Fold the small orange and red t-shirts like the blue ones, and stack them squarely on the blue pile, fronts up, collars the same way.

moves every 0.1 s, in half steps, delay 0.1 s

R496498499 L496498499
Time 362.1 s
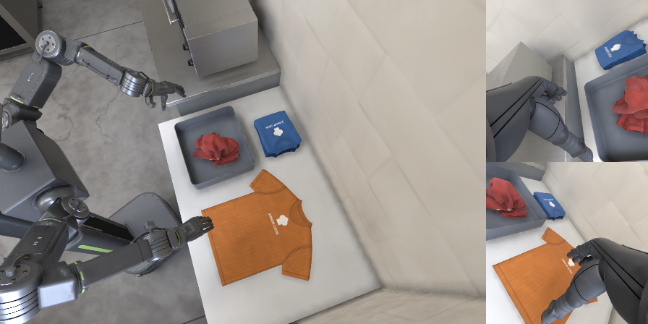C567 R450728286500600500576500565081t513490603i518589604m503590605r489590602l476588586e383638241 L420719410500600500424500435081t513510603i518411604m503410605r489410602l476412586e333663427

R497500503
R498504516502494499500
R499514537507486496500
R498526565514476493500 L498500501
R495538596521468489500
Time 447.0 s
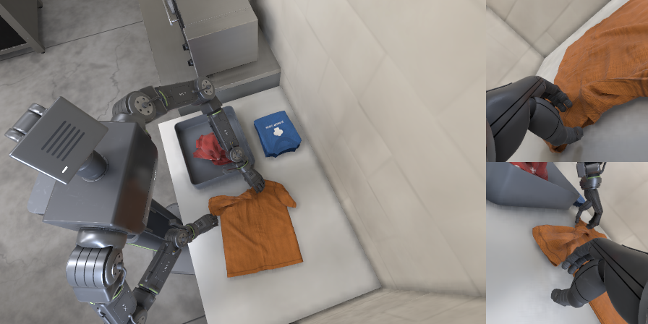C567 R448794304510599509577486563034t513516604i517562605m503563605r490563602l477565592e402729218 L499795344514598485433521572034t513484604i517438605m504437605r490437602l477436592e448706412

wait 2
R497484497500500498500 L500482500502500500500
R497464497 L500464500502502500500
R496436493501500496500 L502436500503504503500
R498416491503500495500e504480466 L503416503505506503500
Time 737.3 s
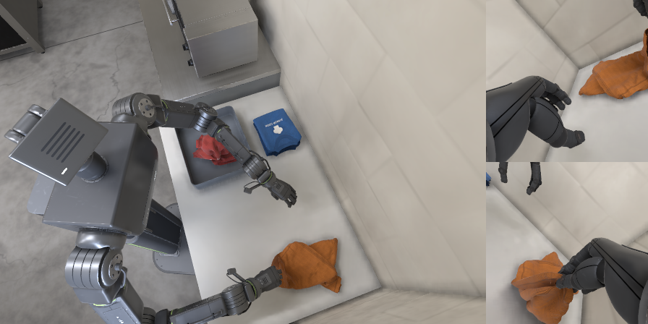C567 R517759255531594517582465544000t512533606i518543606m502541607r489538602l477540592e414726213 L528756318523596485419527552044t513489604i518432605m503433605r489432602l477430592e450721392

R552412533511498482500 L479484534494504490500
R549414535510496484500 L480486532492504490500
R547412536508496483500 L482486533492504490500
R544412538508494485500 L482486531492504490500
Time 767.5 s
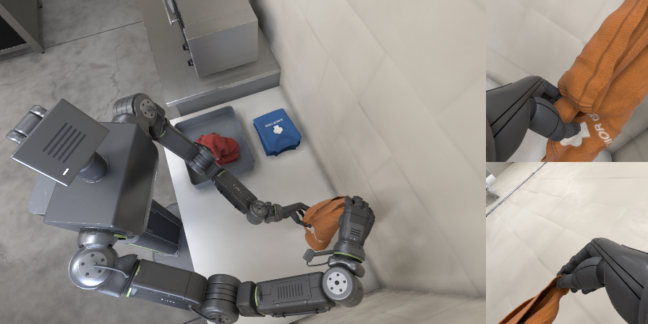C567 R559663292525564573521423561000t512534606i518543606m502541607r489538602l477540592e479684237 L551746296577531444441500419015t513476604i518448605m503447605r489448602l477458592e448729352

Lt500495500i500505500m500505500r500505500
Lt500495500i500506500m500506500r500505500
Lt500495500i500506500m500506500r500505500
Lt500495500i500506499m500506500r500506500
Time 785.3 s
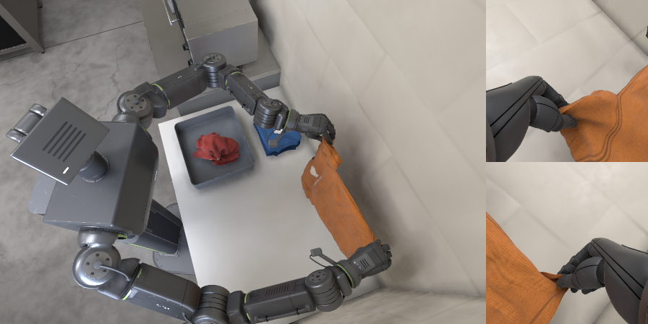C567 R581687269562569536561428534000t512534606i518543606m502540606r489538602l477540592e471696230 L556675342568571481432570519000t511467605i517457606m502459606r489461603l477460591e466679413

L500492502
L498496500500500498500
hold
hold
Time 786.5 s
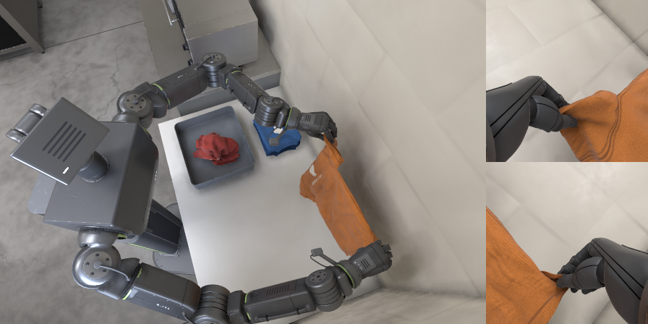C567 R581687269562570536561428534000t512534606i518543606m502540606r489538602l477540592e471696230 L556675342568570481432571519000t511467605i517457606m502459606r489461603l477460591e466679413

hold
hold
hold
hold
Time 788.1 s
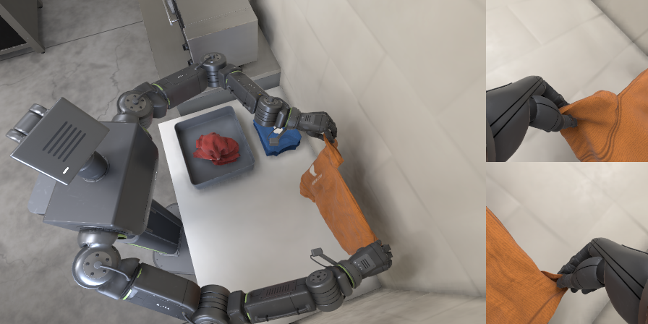C567 R581687269562570536561428534000t512534606i518543606m502540606r489538602l477540592e471696230 L556675342568570481432571519000t511467605i517457606m502459606r489461603l477460591e466679413

R539528516500504500500 L541530516500502500500e511502488
R549540518 L551542519
R543556517498506500500 L545558517500506500500
R528568511498506500500 L530572511500506500500
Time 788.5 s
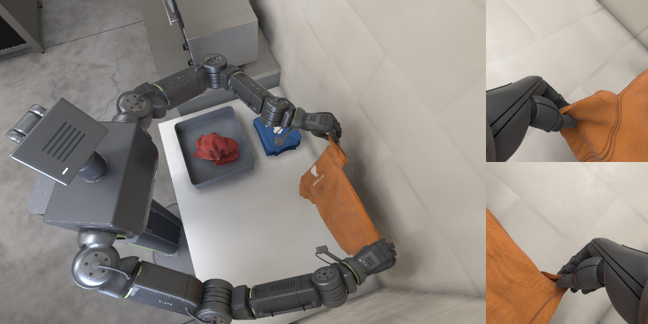C567 R587691271563570535561428533000t512534606i518543606m502540606r489538602l477540592e474694235 L562678344568571480432571519000t511467605i517457606m502459606r489461603l477460591e466679412

R498576501498506501500 L501578502502510500500
R471576491497502503500 L473578491501510502500
R450572484497502505500 L450572484501512502500
R439568479497500505500 L439568479500512502500
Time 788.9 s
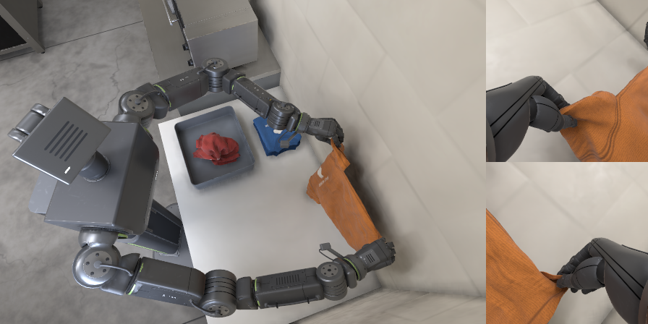C567 R589702272563570533563429532000t512534606i518543606m502540606r489538602l477540592e474696239 L565690345567571478432570522000t511467605i517457606m502459606r489461603l477460591e465684412

R435566478497500505500 L435566478500512502500
R435566478499500506500 L437566478501512502500
R437566478496500507500 L437566478501512502500
R437566480496500507500 L437566478503512505500
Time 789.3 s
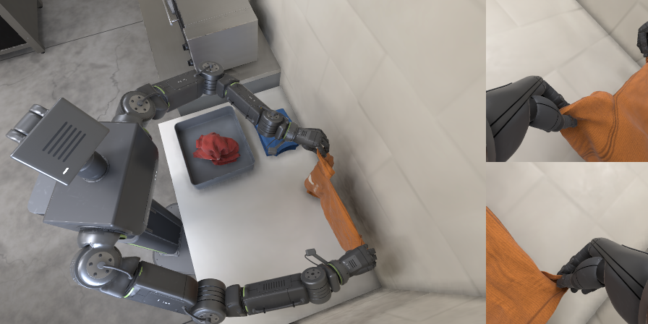C567 R579714268561573531565432533000t512534606i518543606m502540606r489538602l477540592e465707231 L554702341564572474433569527000t511467605i517457606m502459606r489461603l477460591e458691414

R435566480496500509500 L435568478503512505500e471524509
R433566478496500509500 L433566478503512505500
R433566478496500509500 L431566477503512505500
R433564478496500509500 L431566477502512507500
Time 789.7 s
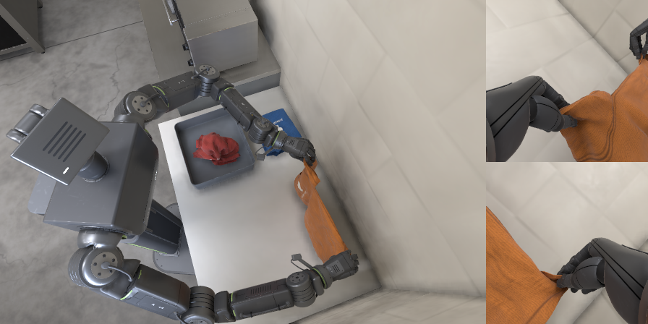C567 R571723265558576529568435534000t512534606i518543606m502540606r489538602l477540592e458713228 L546712338561574471434568532000t511467605i517457606m502459606r489461603l477460591e454694416

R433564479496498509500 L431566477502512507500
R433564479496498509500 L433564478502512507500
R433564478496500509500 L434564476501510504500
R435562478495500511500 L436562476501510504500
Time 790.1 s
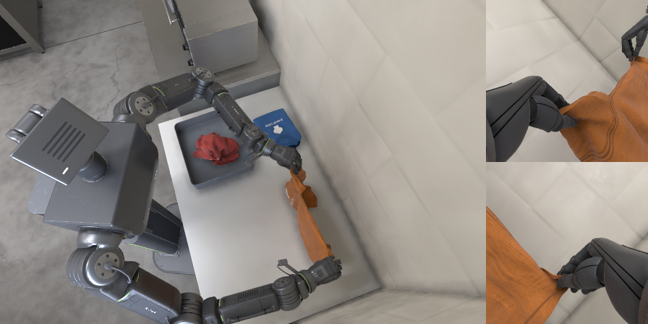C567 R561734262554579528571439536000t512534606i518543606m502540606r489538602l477540592e449718223 L536722335557576469434565537000t511467605i517457606m502459606r489461603l477460591e449699417

R435562478495500511500 L433562478501508502500
R435564478495500511500 L433562478501508502500
R433566478493500511500 L431566477501506502500
R433564478493500511500 L431566477501506502500e461536490
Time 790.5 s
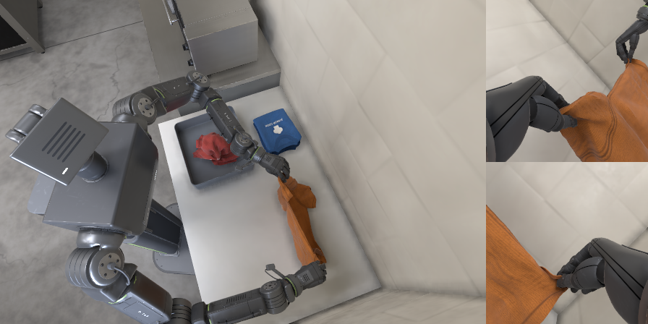C567 R551744259550583525574444537000t512534606i518543606m502540606r489538602l477540592e441721219 L526732331554577466434564540000t511467605i517457606m502459606r489461603l477460591e443704416

R433564479493500513500 L431564477501506502500
R435562480495500513500 L433562478501506502500
R435562480495500513500 L433562478501506502500
R433562478495500511500 L433562478501506502500
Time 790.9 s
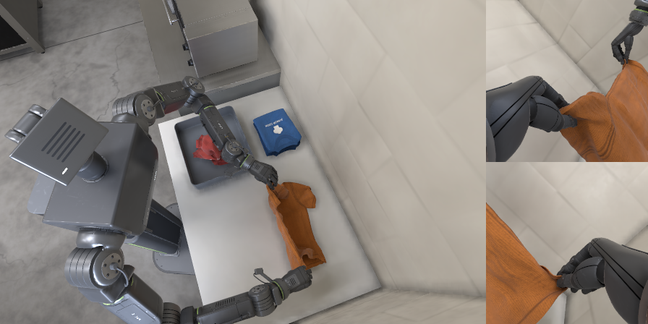C567 R541754255545587522577450539000t512534606i518543606m502540606r489538602l477540592e432723216 L516742327552578465435563543000t511467605i517457606m502459606r489461603l477460591e437710415

R433562478495498511500 L431564477501506502500
R431562477493498511500 L431564477501506502500
R433562478493500513500 L433562478503504505500
R433562478493500513500 L433562478504504507500
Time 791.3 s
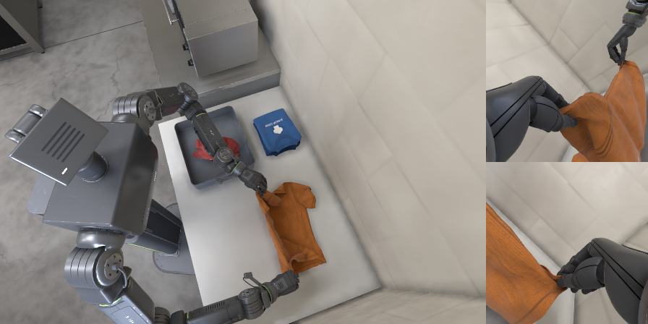C567 R530764252539590520580456541000t512535606i518543606m502540606r489538602l477540592e425724213 L505752324550579464436562545000t511467605i517457606m502459606r489461603l477460591e429716412

R433564478495500513500 L435562478506504508500e467522482
R433564478495500513500 L433562478506504508500e467520482
R433564478492500515500 L434562476506502508500e468520480
R433560478492500515500 L433560478506502510500
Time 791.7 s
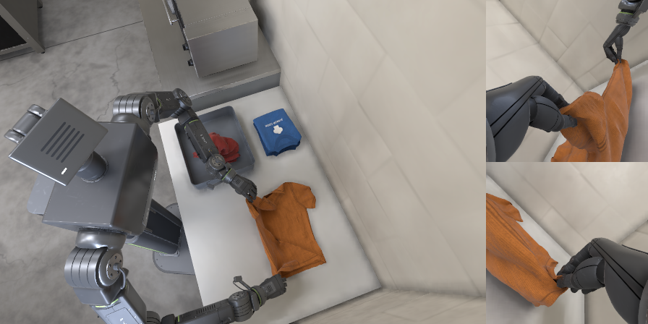C567 R519775247532593517583464542000t512535606i518543606m502540606r489538602l477540592e417723210 L494763320546582466434558549000t511467605i517457606m502459606r489461603l477460591e421721408

R433558479492500515500 L434560476506502510500
R433556479493500513500 L431560477508504510500
R435552478493500513500 L430562477508504510500
R435548478493500513500 L430562477510502511500
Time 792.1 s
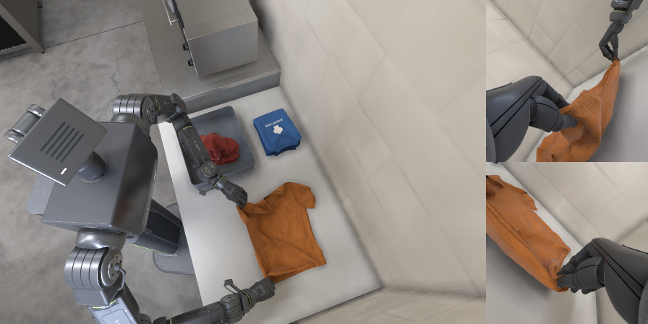C567 R510784244526596514585471543000t512535606i518543606m502540606r489538602l477540592e413723209 L485772317542585468432553551000t511467605i517457606m502459606r489461603l477460591e417723405

R435544478493500513500 L430562475511502515500
R437538480493500513500 L432560475514500518500
R445530482495500511500 L430556475516502520500
R456522487495500511500 L430554475516502518500
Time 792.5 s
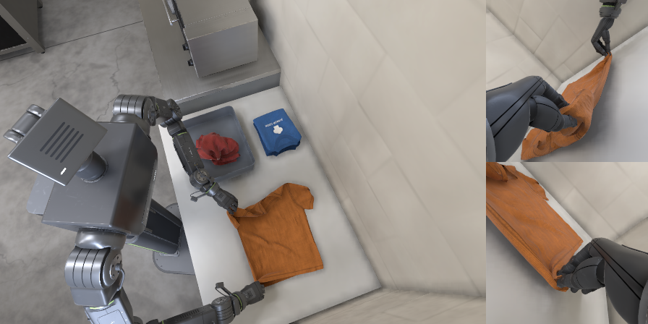C567 R500791241520598510587478544000t512535606i518543606m502540606r489538602l477540592e407722207 L474782313536589472429545554000t511467605i517457606m502459606r489461603l477460591e412726401

R466516489 L428550474514502518500e495514478
R475510492497500505500 L426546474514502518500
R483506494 L434538476511502515500
R488502497 L447528481509504513500
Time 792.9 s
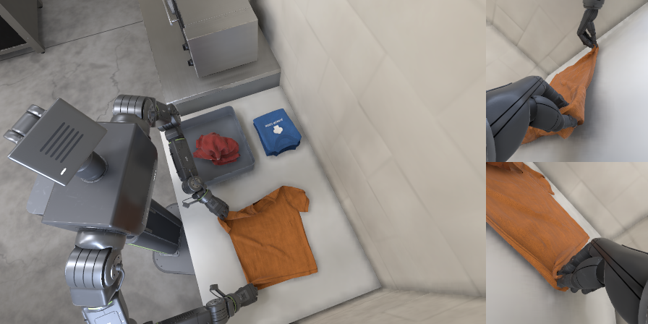C567 R494794239515599508588483545000t512535606i518543606m502540606r489538602l477540592e404721206 L463790309527594479426534558000t511467605i517457606m502459606r489461603l477460591e411729397

R494500501500500502500 L466518489
hold
hold
hold
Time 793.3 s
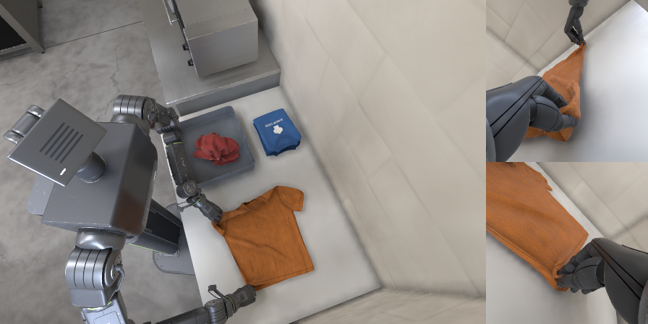C567 R492795238514599507588484545000t512535606i518543606m502540606r489538602l477540592e404721206 L457794307521596483425527560000t511467605i517457606m502459606r489461603l477460591e410730395

hold
hold
hold
R500500502
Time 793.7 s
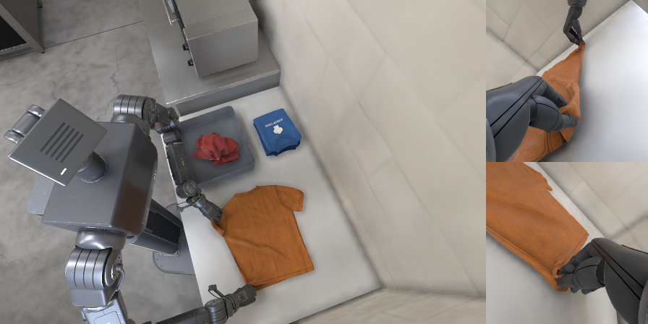C567 R492795238514599507588484545000t512535606i518543606m502540606r489538602l477540592e404721206 L456794307521596483425527560000t511467605i517457606m502459606r489461603l477460591e410730395

L500498502
hold
hold
R500498502 L500500502
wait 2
R500496502 L501490502500498500500
R501492502 L505478503
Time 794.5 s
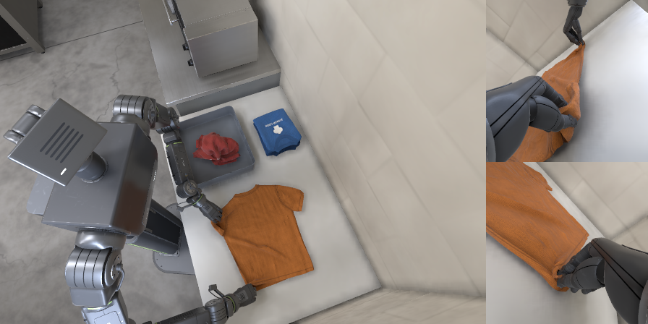C567 R492795239514599507588484545000t512535606i518543606m502540606r489538602l477540592e404721206 L457794307521596483425527560000t511467605i517457606m502459606r489461603l477460591e410730395

R503484503498500501500 L511464507500496500500
R505480503 L518454509500496500500
R509478504497500503500 L528452511500492500500
R513478505 L537454515502492500500
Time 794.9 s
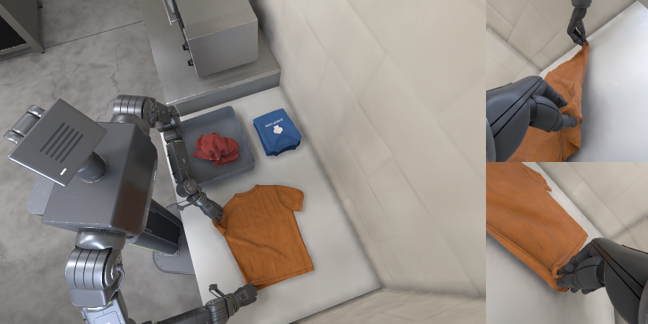C567 R493793239513599507588485545000t512535606i518543606m502540606r489538602l477540592e404721206 L459789307521596483424527559000t511467605i517457606m502459606r489461603l477460591e411729397

R515480506499500504500 L545460517501490502500
R517484508 L551468519503488505500
R517486508499500504500 L555474520504488507500e542494506
R518490509497500503500 L557480520504488507500e545494503
